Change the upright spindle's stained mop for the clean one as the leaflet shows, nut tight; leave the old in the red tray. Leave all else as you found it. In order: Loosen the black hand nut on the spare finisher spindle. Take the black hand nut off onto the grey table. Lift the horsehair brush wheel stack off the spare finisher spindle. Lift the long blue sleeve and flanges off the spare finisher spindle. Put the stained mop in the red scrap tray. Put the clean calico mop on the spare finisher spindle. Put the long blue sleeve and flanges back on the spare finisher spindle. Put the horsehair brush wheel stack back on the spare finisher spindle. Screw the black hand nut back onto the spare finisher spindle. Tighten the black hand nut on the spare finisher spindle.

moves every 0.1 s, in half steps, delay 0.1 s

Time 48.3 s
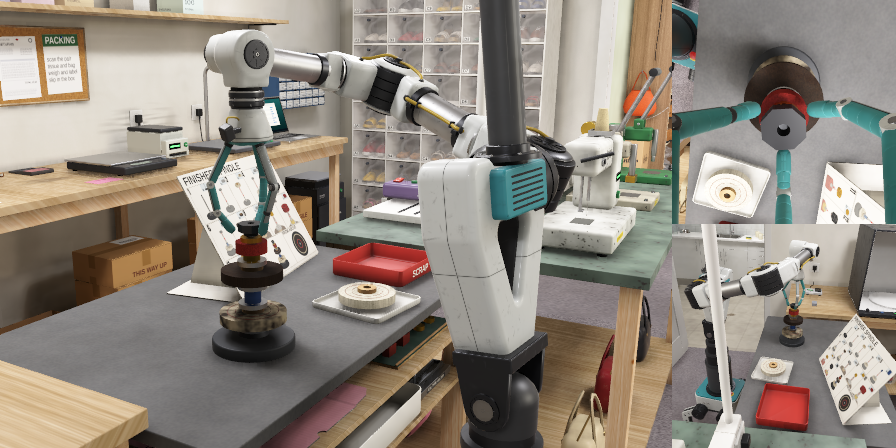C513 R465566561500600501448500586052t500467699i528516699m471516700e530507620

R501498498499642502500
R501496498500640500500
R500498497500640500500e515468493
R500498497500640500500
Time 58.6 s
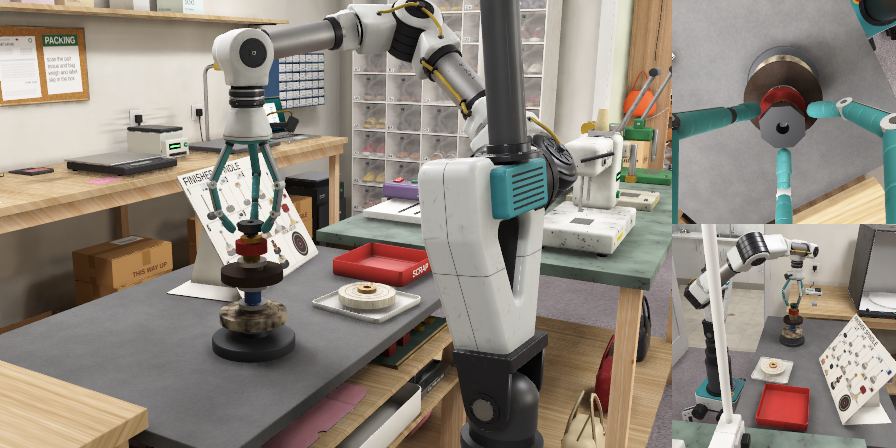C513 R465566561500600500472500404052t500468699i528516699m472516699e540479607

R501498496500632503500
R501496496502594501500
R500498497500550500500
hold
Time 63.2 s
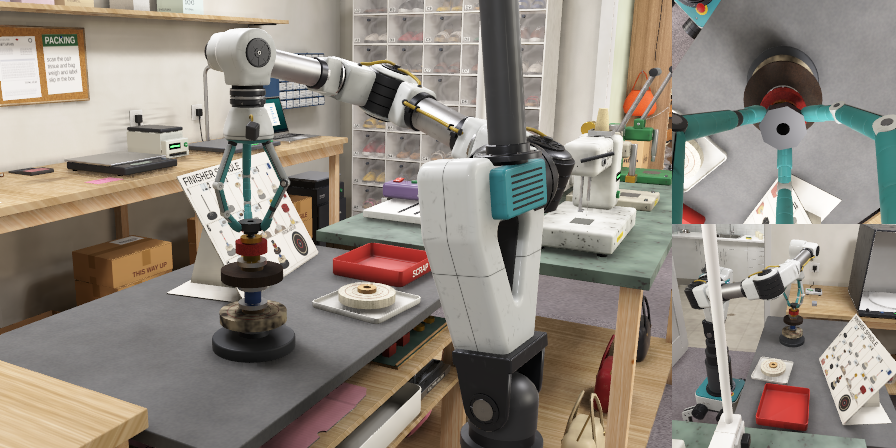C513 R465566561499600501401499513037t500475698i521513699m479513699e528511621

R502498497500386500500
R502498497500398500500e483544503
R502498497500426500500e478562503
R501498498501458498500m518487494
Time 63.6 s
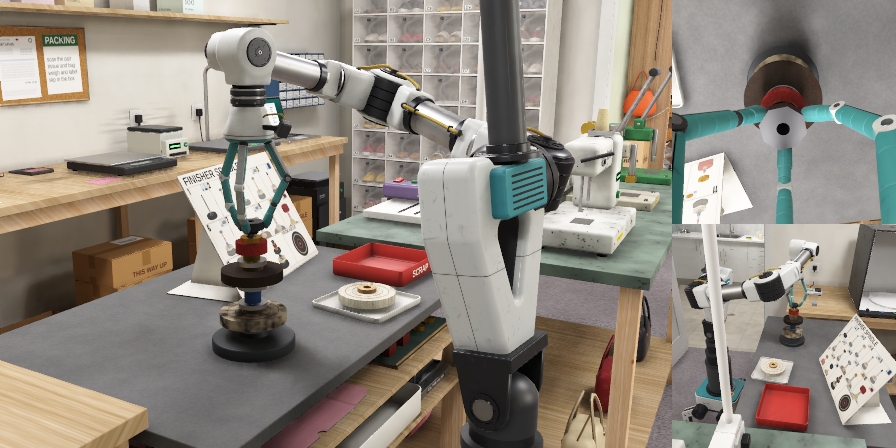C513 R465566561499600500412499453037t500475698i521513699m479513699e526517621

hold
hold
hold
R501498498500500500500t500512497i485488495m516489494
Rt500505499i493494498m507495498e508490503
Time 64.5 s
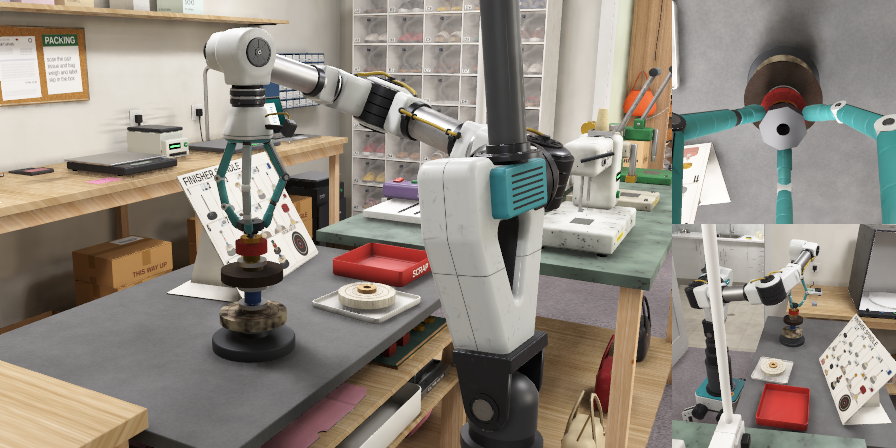C513 R465565561500600500414500448041t500473699i523514699m477514699e526517621

R500498497500552500500t500496500i503501500m497501500
R500498497500594500500t500498500i503501500m497501500
R501498496500624500500e520456500
R501498496500636500500t500499500i502501500m498501500e524446498
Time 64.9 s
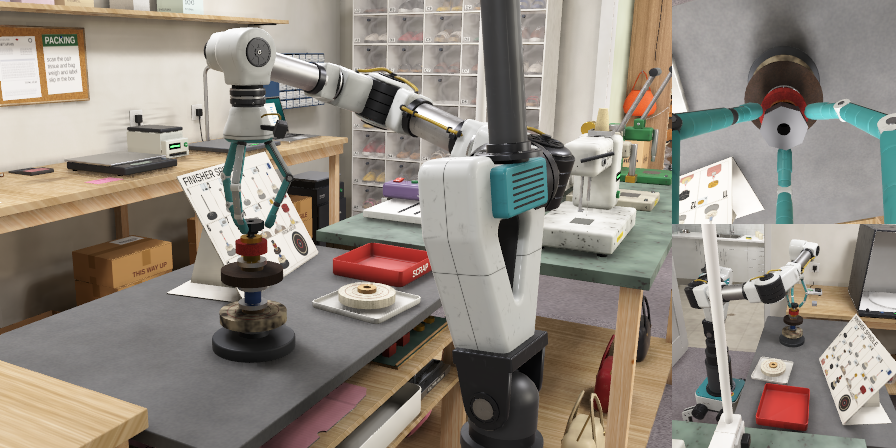C513 R465566561500600500400500491048t500470699i526515699m474516699e527514621

R500496497499638502500i502501500m498501500
R500498497499640502500t500498500
R500498497499640502500t500499501e512474497
R501498498500640500500t500499501
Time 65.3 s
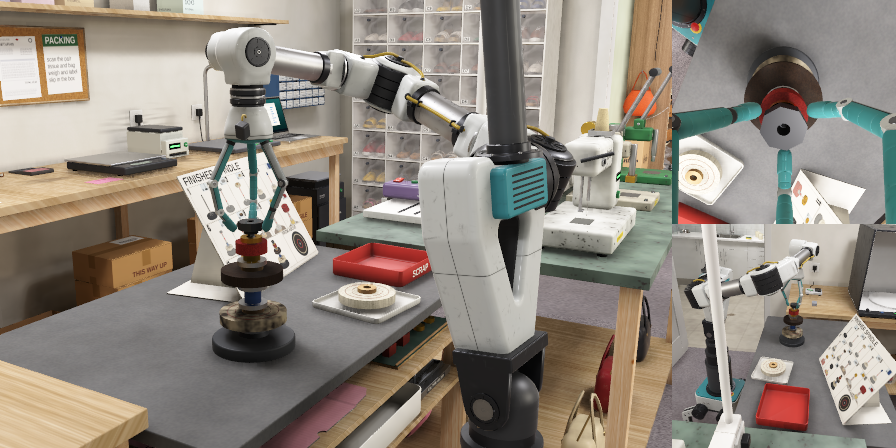C513 R465566561500600500426500567051t500468699i528516699m472517699e530507620

R501496496500640500500m499500500e515466493
R501498496500640500500
R500498497499640502500
R501498498499640502500e516470495
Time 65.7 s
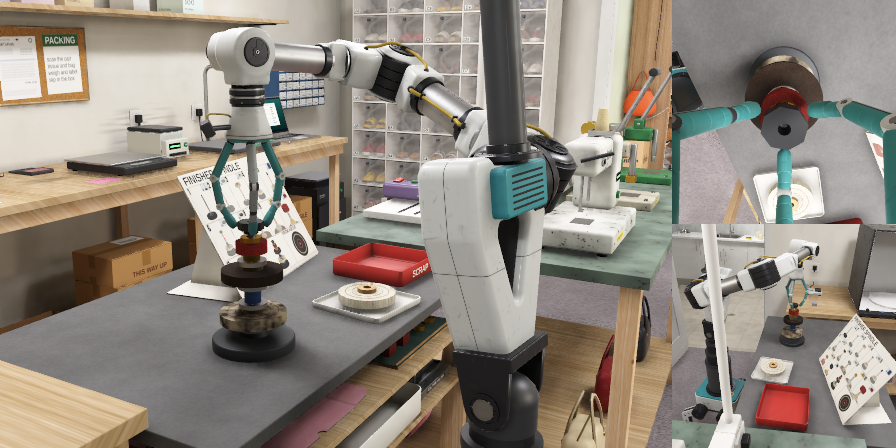C513 R465565561500600500499500600052t500467700i528516699m472517699e532501619

R501498498499640502500i501500501
R500498497500640500500
R501498496500640500500
R500498497500642500500
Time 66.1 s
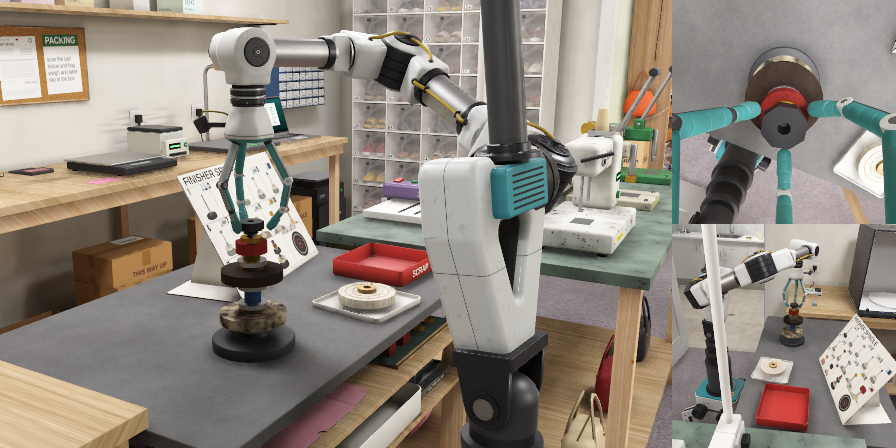C513 R465565561500600500573500568053t500467700i529517700m472517699e535496617

R501498498500642500500
R501498496500640500500
R501498496500640500500
R501498496500640500500e516464482
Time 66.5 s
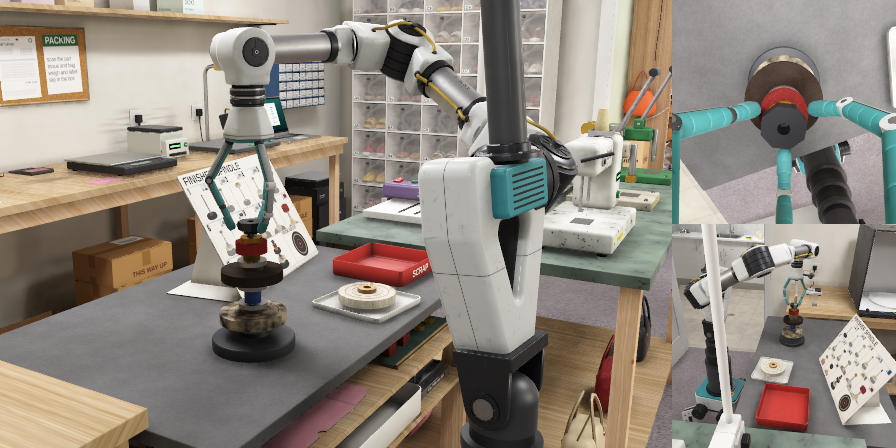C513 R465566561500600500600500491053t500467700i529517700m472517699e536490615

R500498497500640500500
R500498497500640500500
R500498497500640500500e516458475
R502498497500640500500
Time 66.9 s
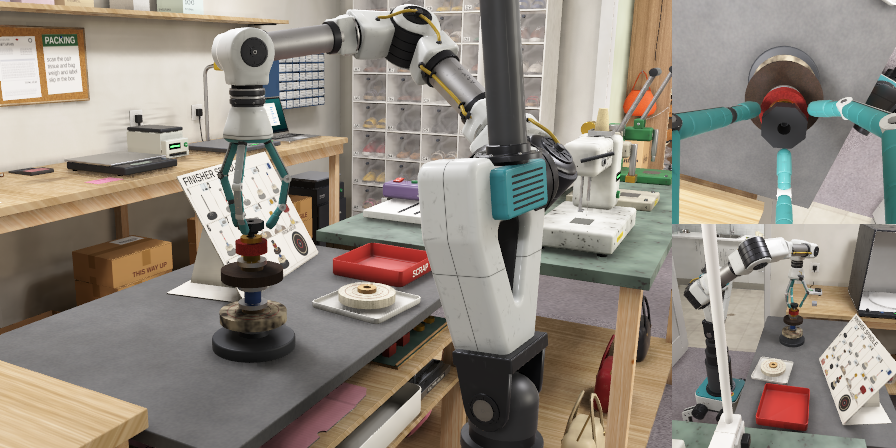C513 R465566561500600500561500421053t500467700i529517700m472517699e539483610

R502498497502640501500
R501498496502640501500
R500498497500640500500e516456462
R500498497499640502500
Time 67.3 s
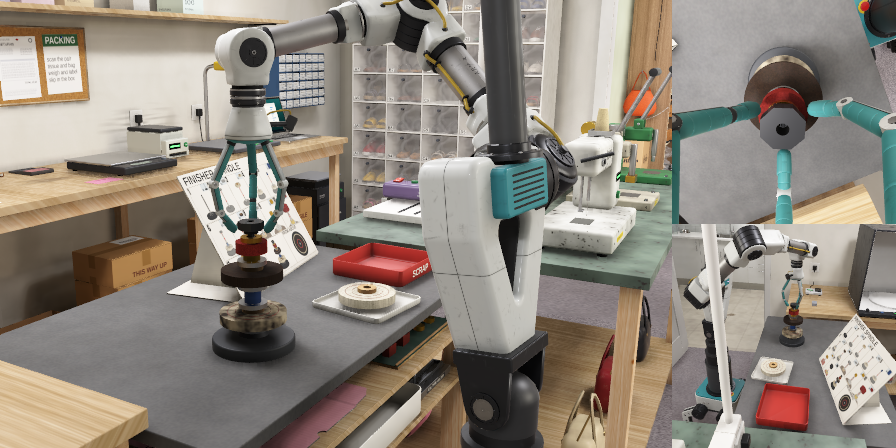C513 R466566561500600500482500402053t500467700i529517700m472517699e542475604

R500498497499640502500
R500498497499632502500
R500498497500594500500
R501498498500550500500
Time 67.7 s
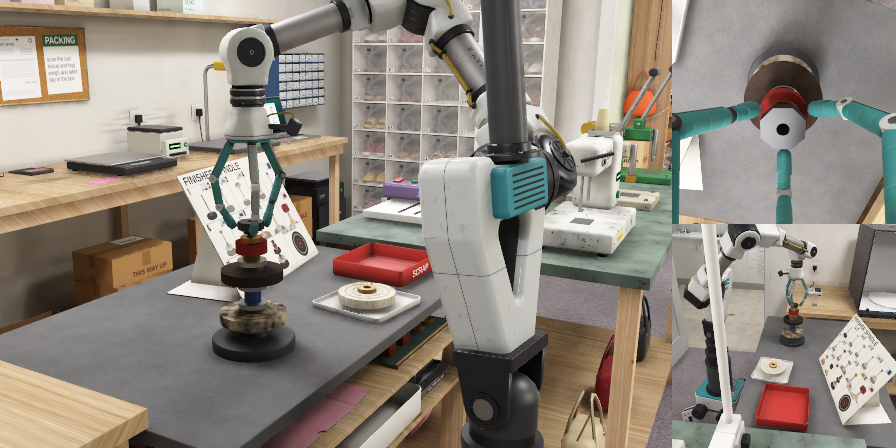C513 R465566561500600500419500441053t500467700i529517700m472517699e544468597

hold
hold
hold
hold
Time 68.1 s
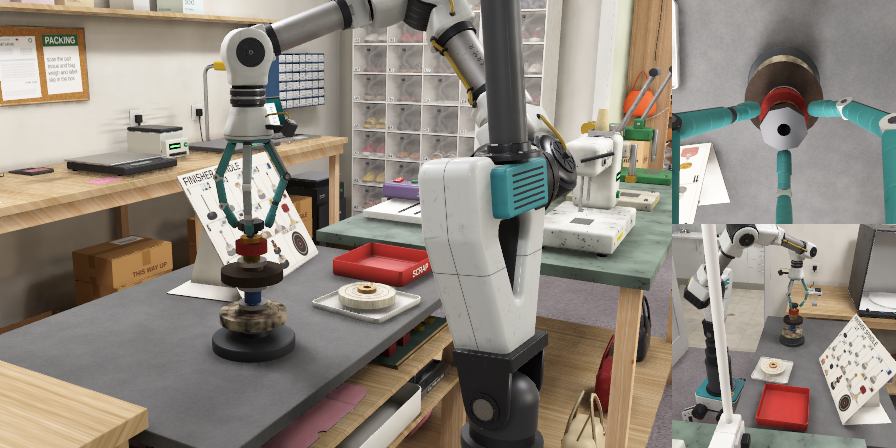C513 R466566561500600500415500447053t500467700i529517700m472517699e545468596

Rt500506500i494497500m504497501
Rt500511500i490494500m509495501
Rt500502500i496498499m503498500
R500498497500494500500t500507498i490494497m509495497
R500498497500458500500t500513496i483490494m516491494
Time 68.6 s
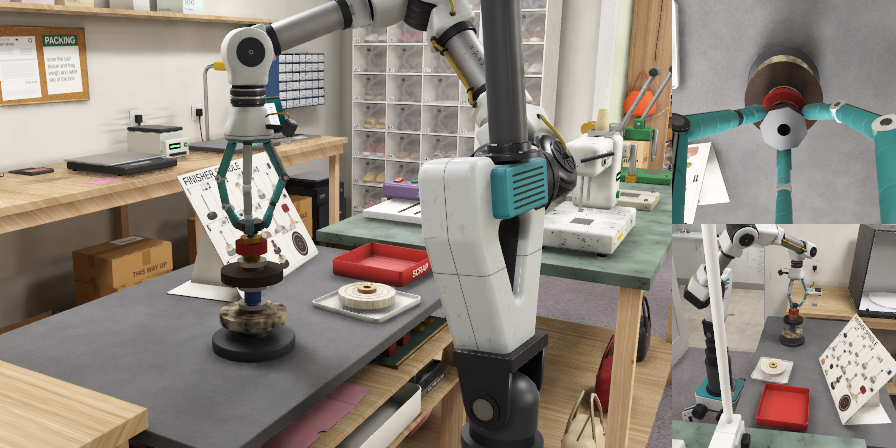C513 R465566561500600500416500446040t500474699i523513699m477513699e544468596

R500498497500414500500t500517495i479487493m521488493
R500498497500384500500
R500496497500372500500t500513496i484489494m517491495e486542542
R500496497503368500500t500510497i487491495m513493496
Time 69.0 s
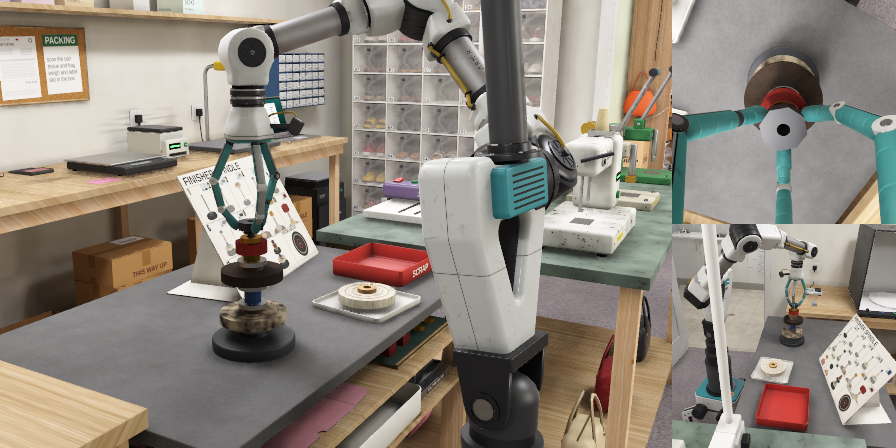C513 R466566561500600500459499409037t500475699i521513699m478513699e543474603

R501496496503368500500
R500496497502368501500t500511497i486490495m514492496
R500496497500368500500t500513497i484488495m516491495
R500496497500368500500t500515496i482487493m518490494
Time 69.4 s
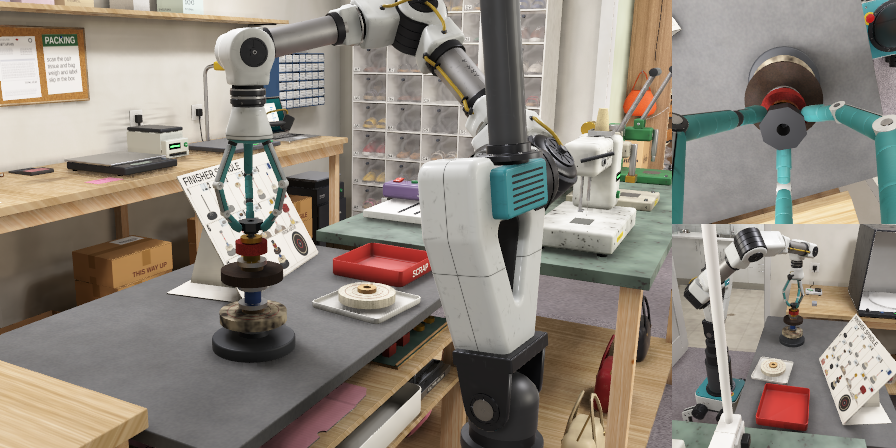C513 R466566561500600500535500406037t500475699i521513699m478513699e540481609

R500496497501368498500i480487493m519489494e484542528
R501496496501368498500t500515496
R499496494502366501500
R499498494500366500500e486540522
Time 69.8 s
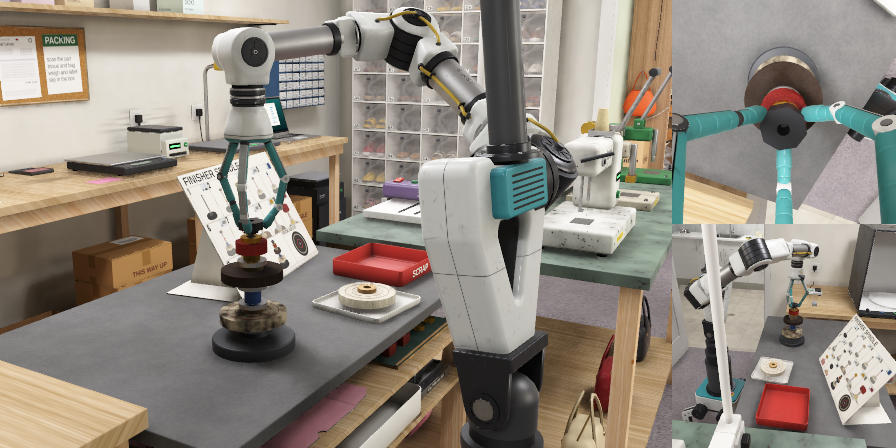C513 R466565562500600500591500459037t500475699i521513699m478513699e537488614

R501496496500368500500
R499496494500368500500
R501496496502368501500
R501498496500368500500i481486493e488536516
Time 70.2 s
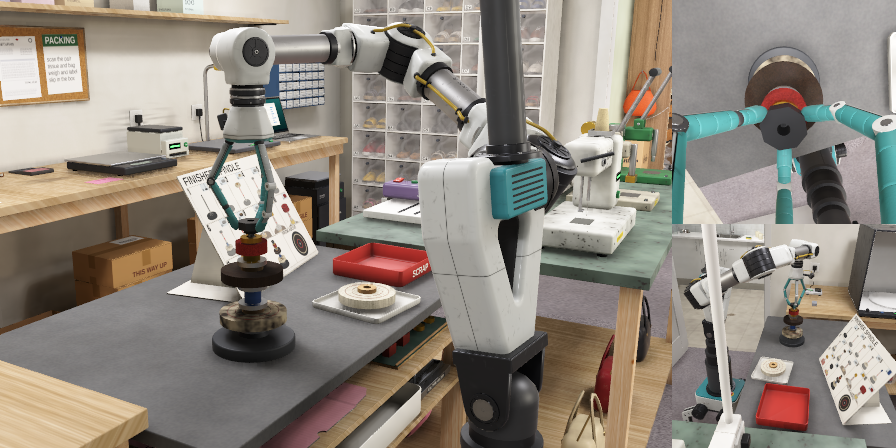C513 R465565562500600500594500535037t500475699i521513699m478513699e535495617

R501498496500368500500
R501496496501366498500
R501496496500366500500
R501496496502366501500e490530510
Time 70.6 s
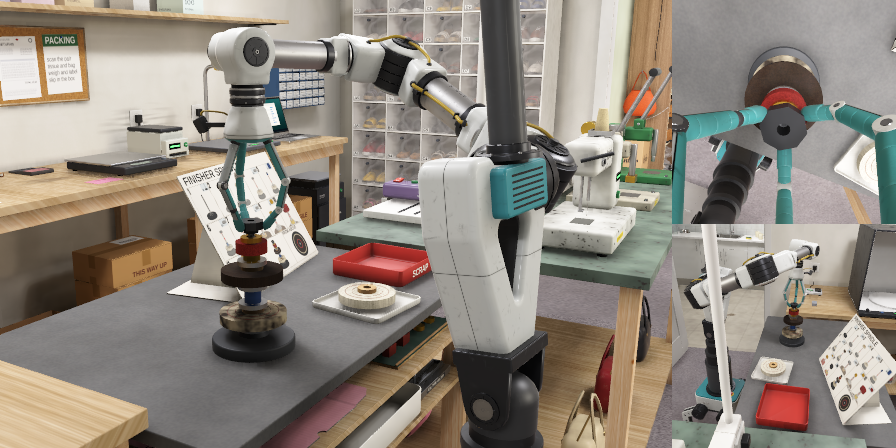C513 R465565562500600500541500591037t500475699i521513699m478513699e533500619

R501496496500368500500
R501496496500368500500
R501498496500368500500
R501498496500368500500
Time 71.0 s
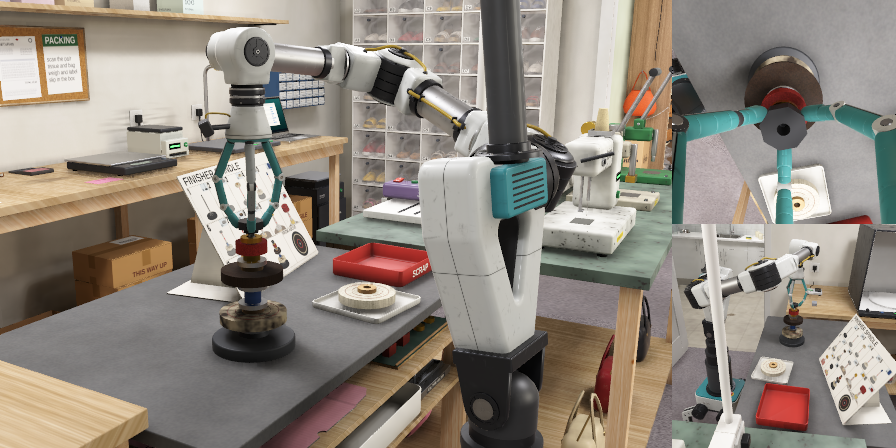C513 R465565562500600500465500594037t500475699i521513699m478513699e531506620

R502496497502368501500e492528507
R501496496501366498500
R502498497501366498500
R501498496501366498500e490524503
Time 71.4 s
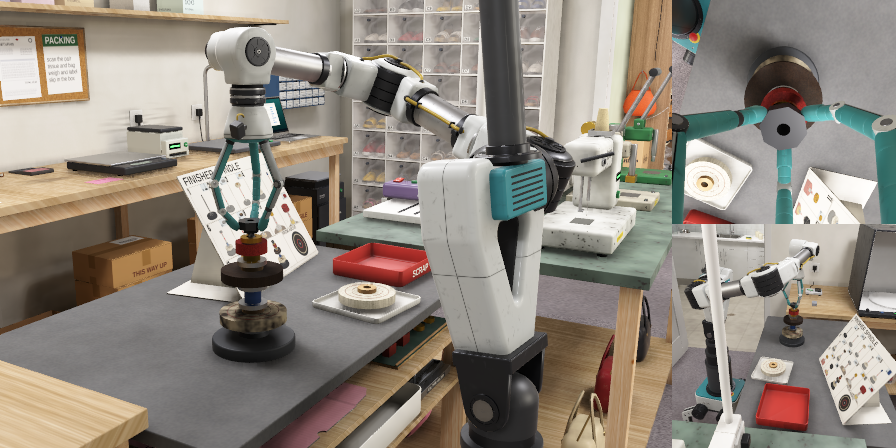C513 R465565561500600500409500541037t500475699i521513699m478513699e529510621

R502496497500370500500
R502496497500386500500
R501498498500404500500
R501498496500418500500e487530500
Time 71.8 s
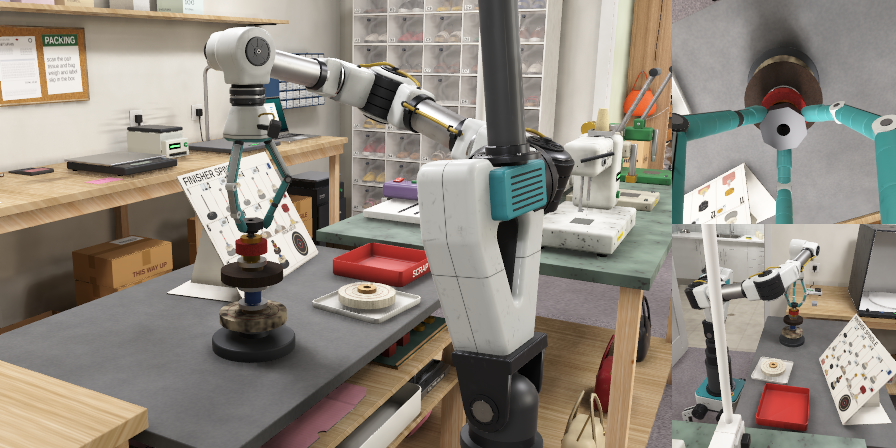C513 R465565561500600500404500473037t500475699i521513699m478513699e527514621

R501498496500436500500e478550499
R500498497500462500500
Re490534503
hold
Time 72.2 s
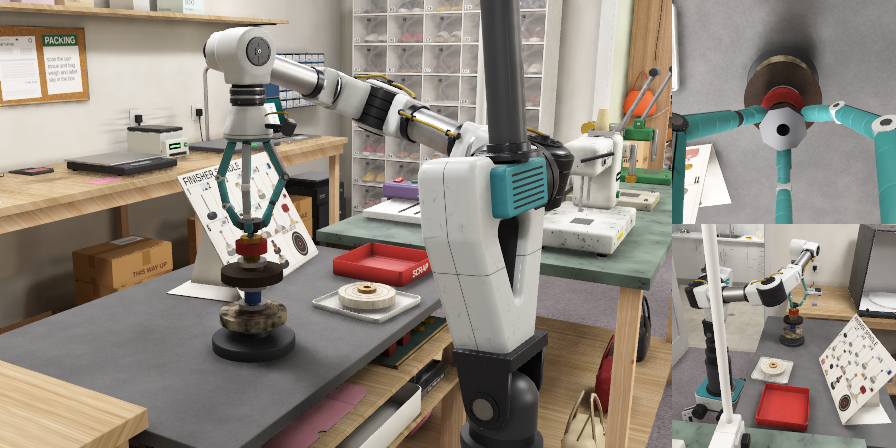C513 R465565561500600500415500447037t500475699i521513699m478513699e525520621

Ri481485493
hold
Rt500511497i486489495m514492496
Rt500504499i495496499m505497499
Rt500499500i500501500m499500500e508488503
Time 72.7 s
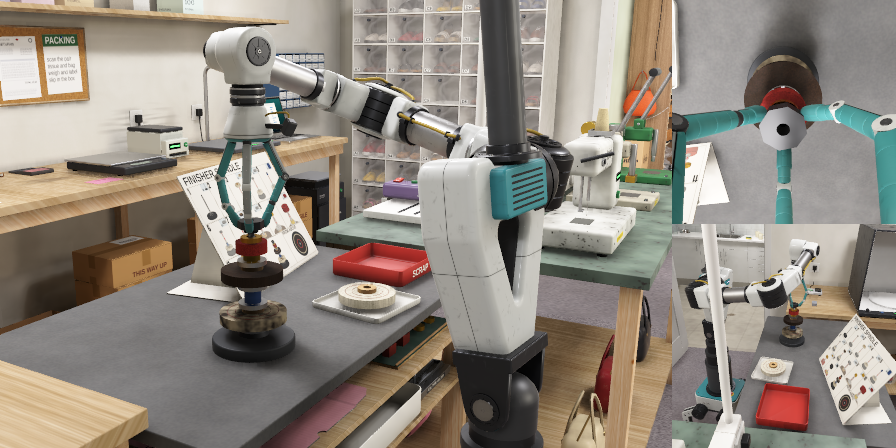C513 R465565561500600500415500447038t500475699i522513699m478513699e524521621

R502498497500502500500t500499500i501501500m499501500
Rt500499500i501501500m498501500e512478501
R500498497500506500500t500498500i502501500m498501500e509484502
R500498497500514500500t500495500i505502500m496502500
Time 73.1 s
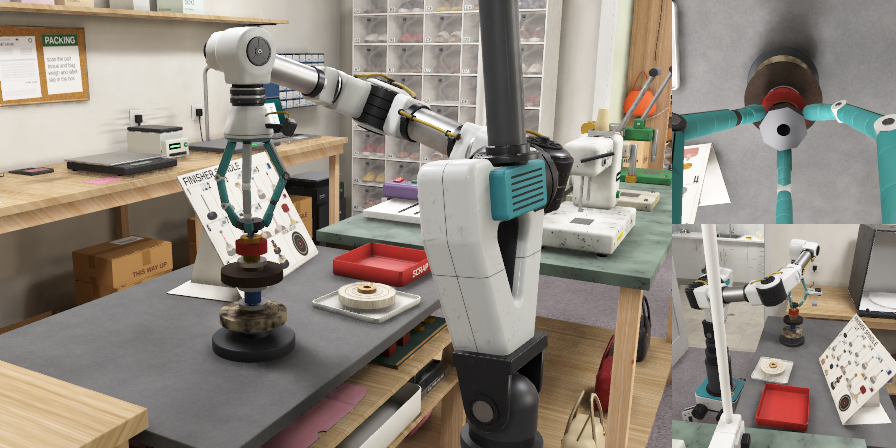C513 R465565561500600500414500448043t500473699i524514699m476514699e526518621

R500496497502546501500m496502500
R501498496500582500500e516470502
R501498496500608500500t500499501e520454500
R502498497500618500500
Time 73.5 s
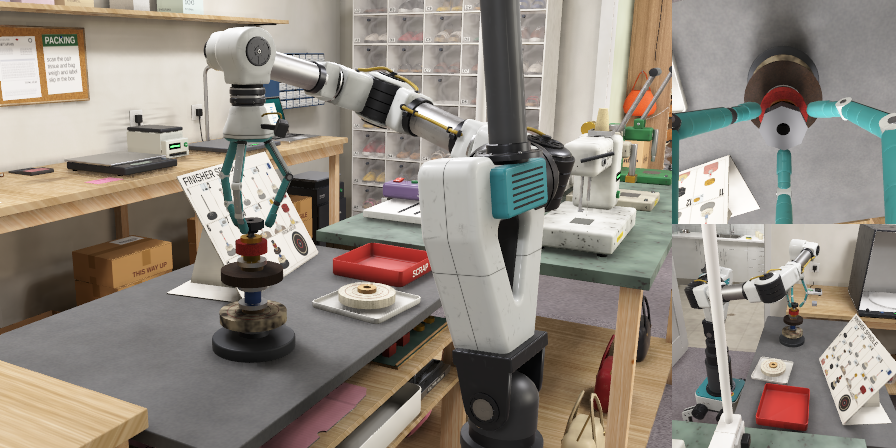C513 R465565561500600500401500485052t500468699i528516699m472516699e528513621

R502498497500622500500
R500498497500622500500
R500498497500622500500e514476501
R500496497500616500500t500499500
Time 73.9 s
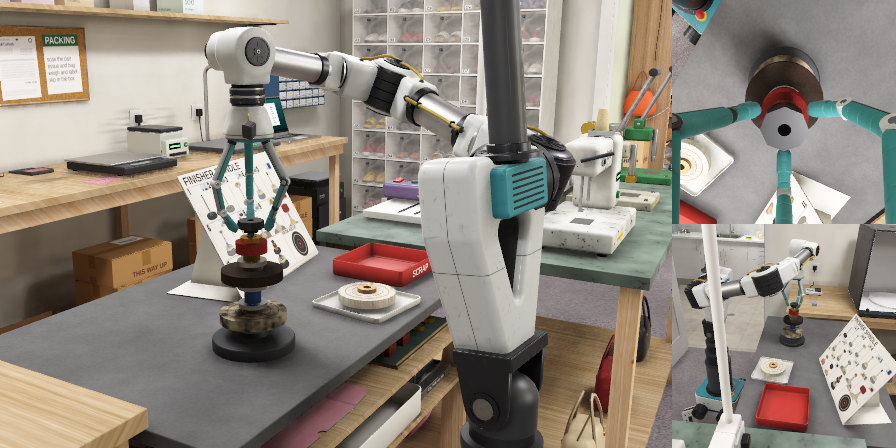C513 R465565561500600500416500554052t500468700i528516699m472516699e529508620

R502498497500582500500
R500498497499544502500
hold
hold
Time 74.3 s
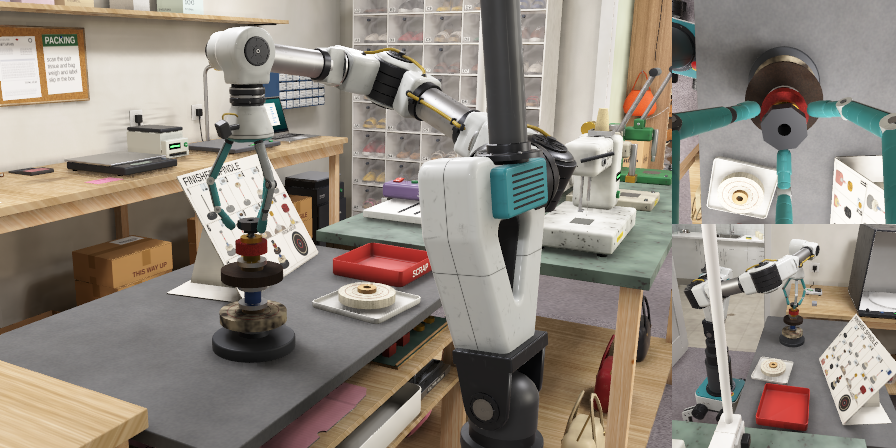C513 R465565561500600500441500581052t500467700i528516699m472516699e531506620

hold
hold
Rt500506500i495497500m505497500
Rt500512500i490495500m509494500
Rt500505499i494497499m505497499
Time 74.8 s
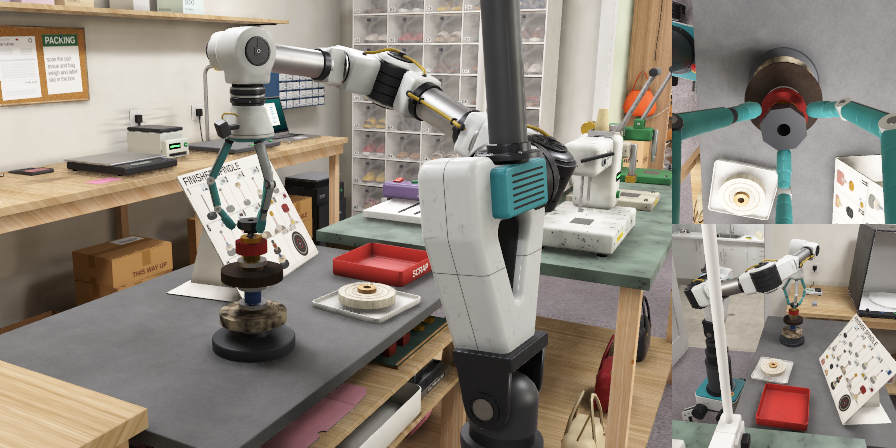C513 R465565561500600500441500581042t500473700i524514700m476514699e531506620

R502498497501494498500t500501500i500500499m501500500
R502498497501458498500t500506498i492495498m508496498
R501496496501418498500t500514497i484491496m515491496
R500496497500390500500t500518495i477487493m522488493e492522504
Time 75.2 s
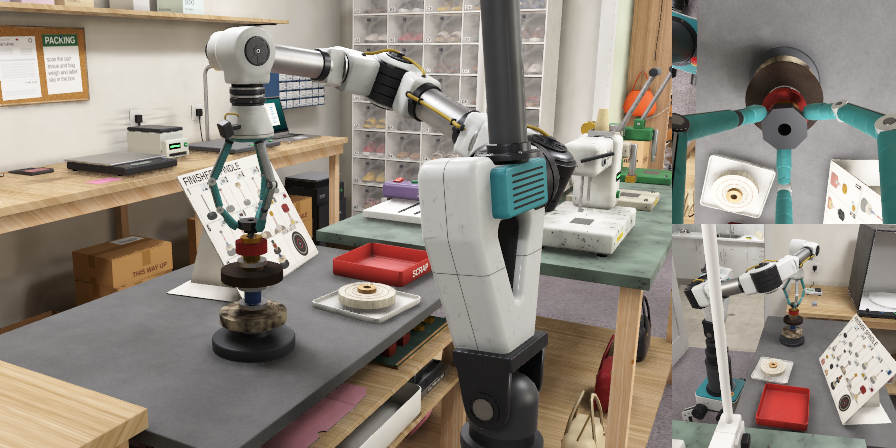C513 R466565561500600500426500567038t500476699i522513699m477513699e530507620

R500496497500378500500
R501496498500374500500
R500496497502378501500
R500496497502396501500
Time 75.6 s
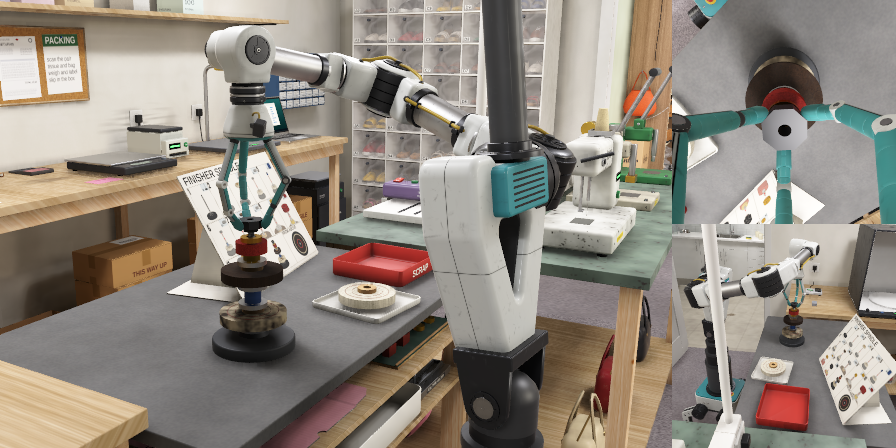C513 R466565561500600500400500501037t500476699i522512699m478513699e528511621

R500496497500418500500
R500496497500432500500e499506502
R501498496501440498500e483538500
R501498496502456501500e474556498
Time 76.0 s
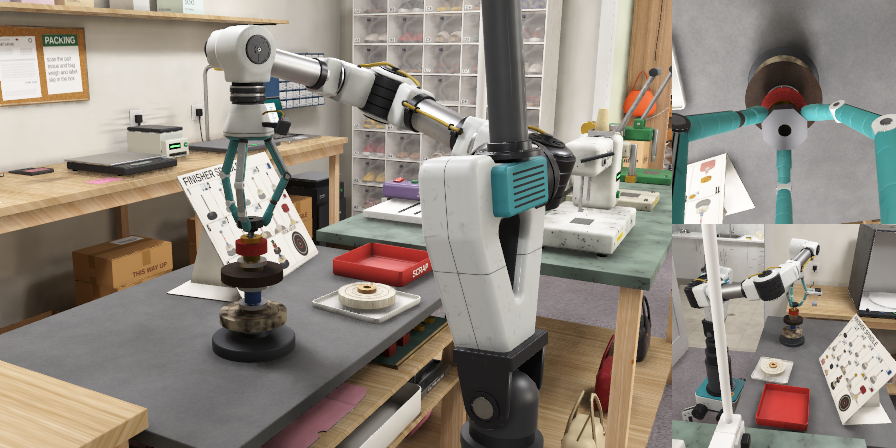C513 R466564561500600500410500456037t500476699i522513699m478513699e527514621

R500500497500474500500
R498498499
hold
hold
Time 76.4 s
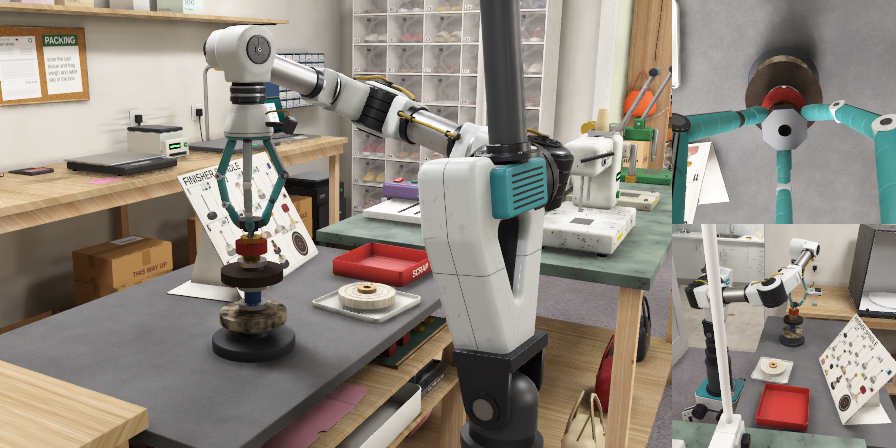C513 R466564561500600500416500446037t500476699i522512699m478513699e525520621

hold
R500476493500514500500i478490492m522488492e505474496
R501456486500532500500e512446491
R499458462502558501500
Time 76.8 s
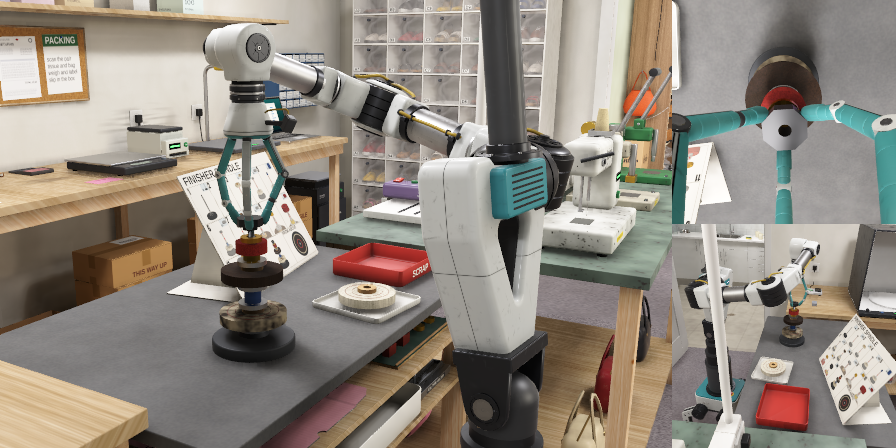C513 R465561561500600500412500453037t500477699i521513699m478513699e525516620

R500482433502578501500e495432466
R496524400500592500500e475454457
R495556382500596500500e461472449
R497584373500598500500
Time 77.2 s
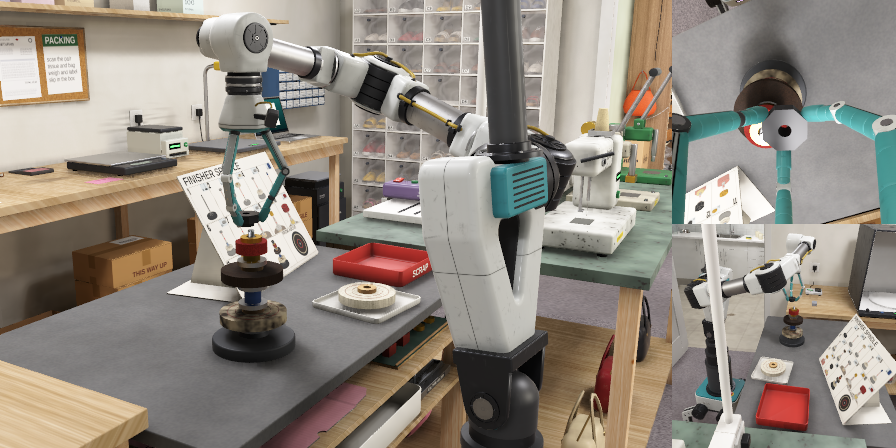C513 R465563547500600501400500500037t500477699i521513699m477513699e521507613

R497600376499600502500
R498614389499600502500
R500628406499600502500e446550458
R500640426497600500500e450560463
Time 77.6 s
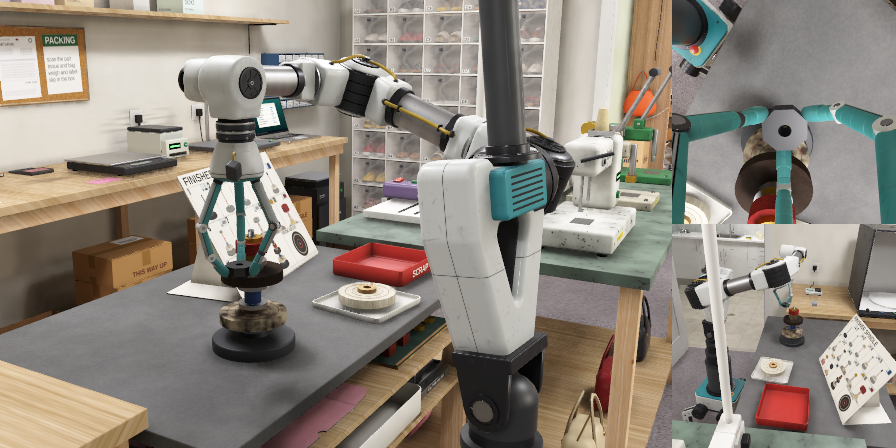C513 R464582528500600501417500556037t500477699i521513699m477513699e511510602

R500648443499600502500
R500648460499600502500
R499640474499598502500
R501614486499598502500
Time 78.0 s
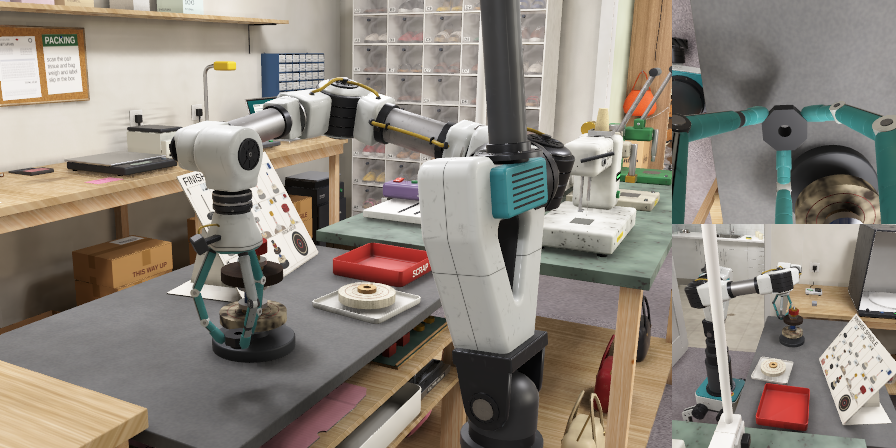C513 R464608520501600501462500593037t500477699i521513699m477513699e504521597

R503582492499594502500
R502546497500568503500t500515496m522489493
hold
hold
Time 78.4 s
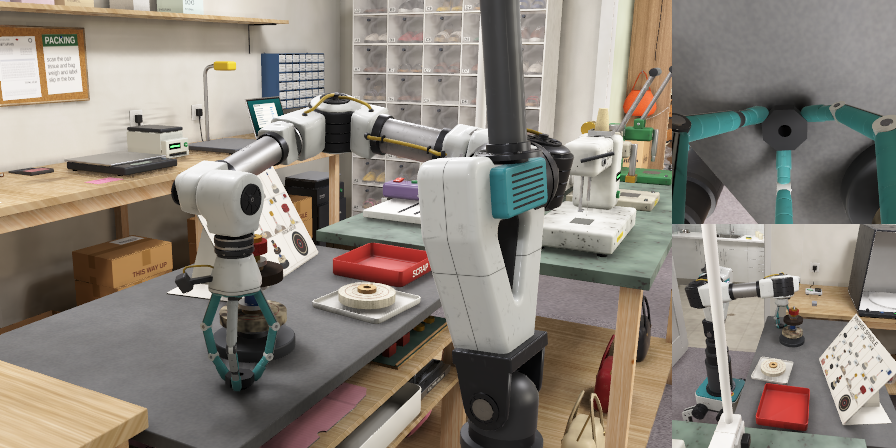C513 R464619519500600500505500600037t500477699i521513699m477513699e502525596

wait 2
Rt500511497i484492495m517492495
Rt500504499i494497499m506497499
Rt500499500i501500500m499500500
Rt500499500i501501500m499501500
R500500497t500498500i501501500m499501500
Rt500498500i501501500m499501500
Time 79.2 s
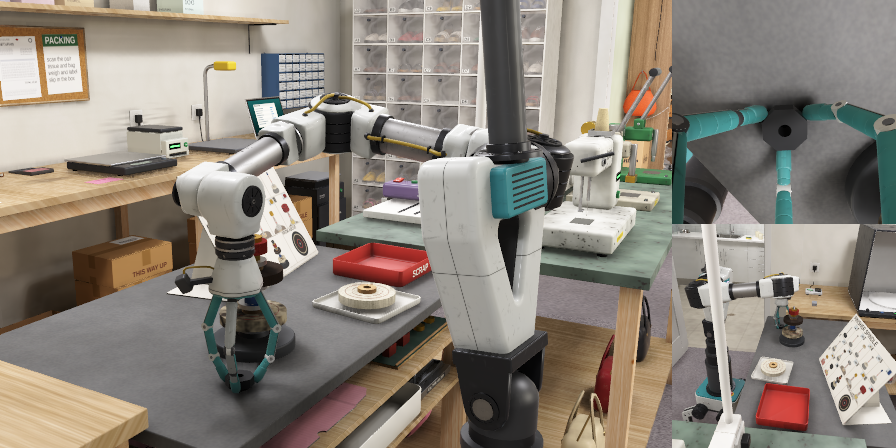C513 R464619519500600501506500600042t500474699i523514699m475514700e503525596

Rt500494500i505502500m495503500
Rt500493500i506503500m494503500
Rt500494500m496502500
hold
Ri501500500
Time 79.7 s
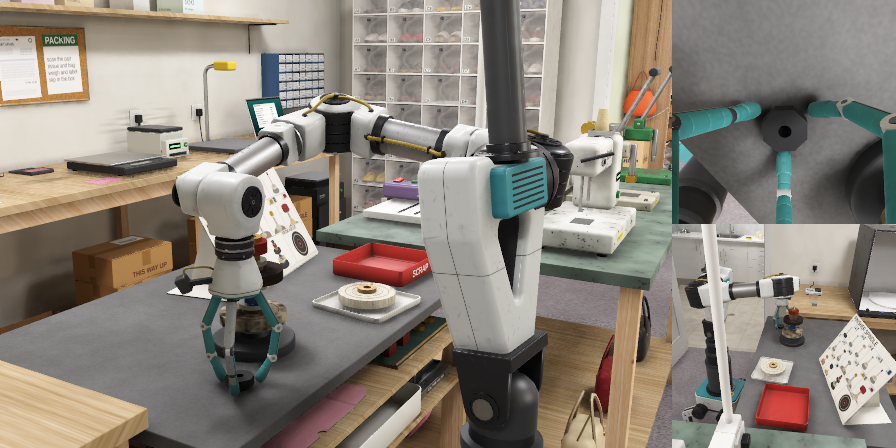C513 R464619519500600500506500600055t500466699i529517699m470517700e502525596

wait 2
R501474498t500494500i505503500m495503500
R501446498t500488500i510506500m490506500
R501408498t500484500i514508500m486508500e515450506
R502382501t500483500i515509500m485509500e519438504
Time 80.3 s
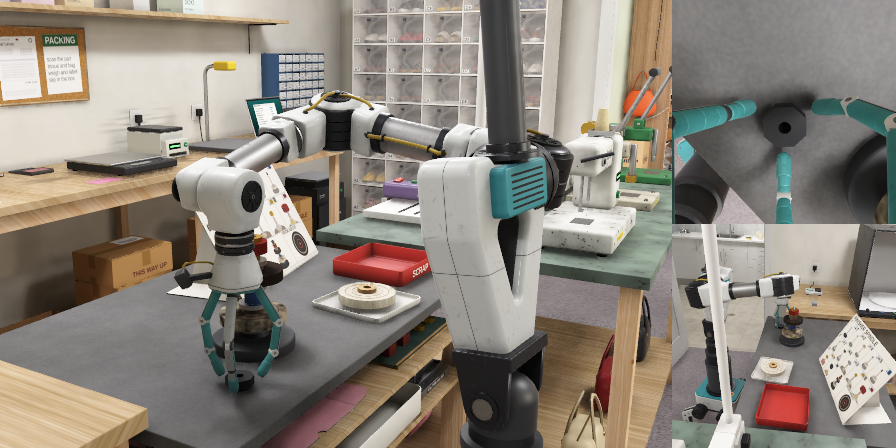C513 R464614519500600500506500600072t500457699i537521700m463521700e504521597

R501364506t500483500i515509500m485509500e525430506
R500354513t500483500i515509500m485509500e532430511
R501354523
R502356534i506503500
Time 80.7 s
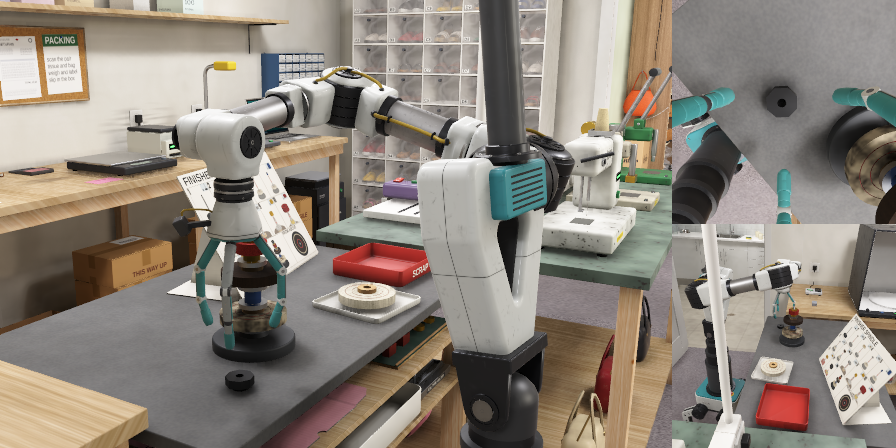C513 R464591521499600500505500600117t500435699i556533700m444533700e509509598

R502364554
R504376575
R505404601
R505432621
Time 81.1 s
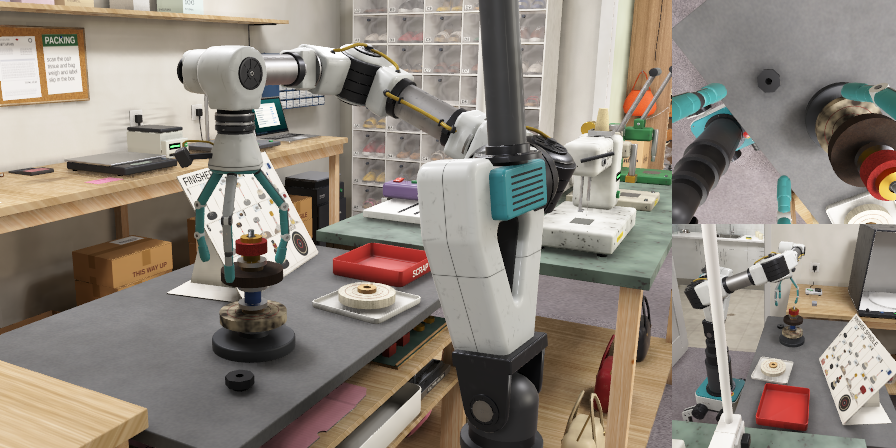C513 R464568531499600500506500600123t500432699i559534700m441534700e518501605

R504458630e568500570
R505476628
R504492605
R503504577
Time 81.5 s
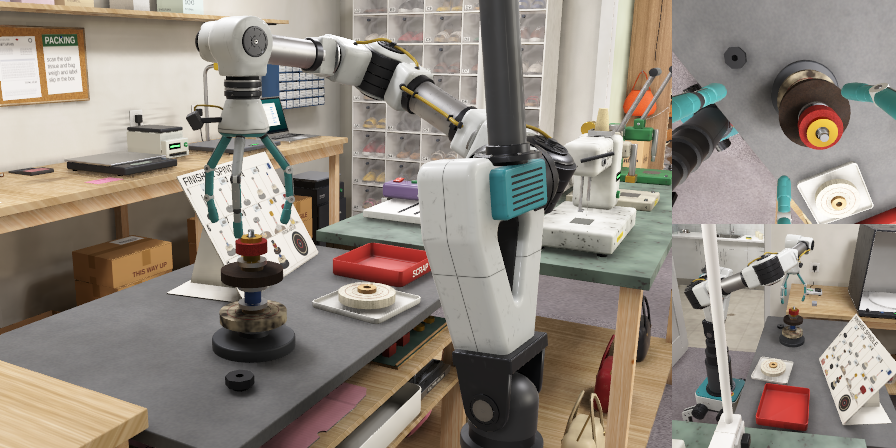C513 R465561554500600500505500600123t500432699i559534700m441534700e529502617

R502506541
R501504516
R500500500
hold
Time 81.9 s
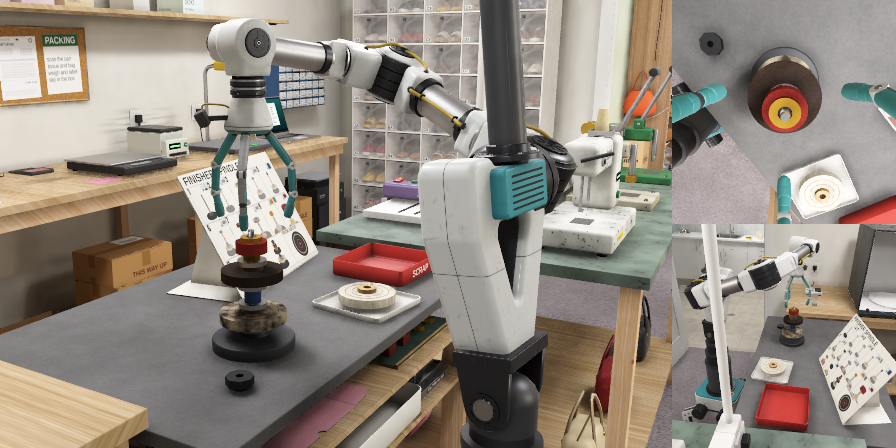C513 R466562561500600500505500600123t500432699i559534700m441534700e531503619

hold
R500518497
R500540497
R500570497
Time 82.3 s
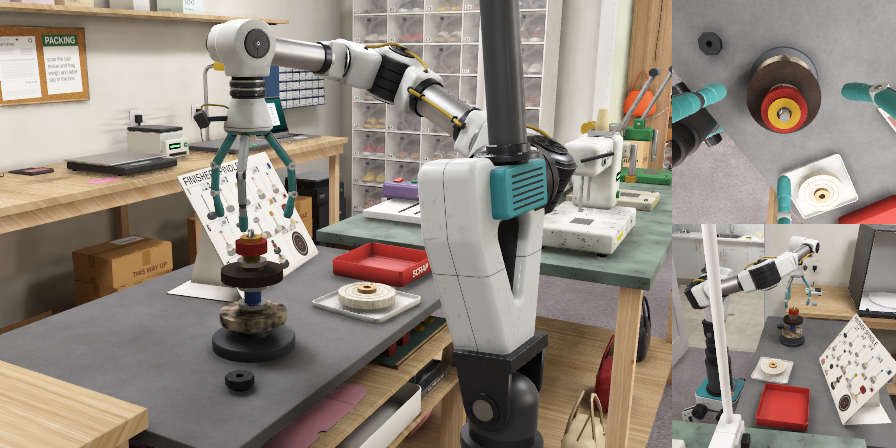C513 R465564561500600500505500600123t500432699i559534700m441534700e531504620

R500588497
R501596498e494546518
R501594498e498542516
R501578498
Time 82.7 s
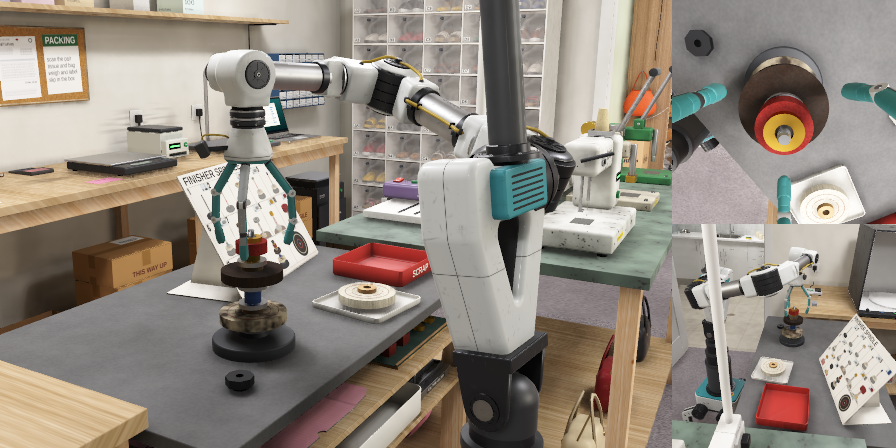C513 R465578562500600501506499600123t500432699i559534700m441534700e530512622

R501556496
R501532496
hold
hold
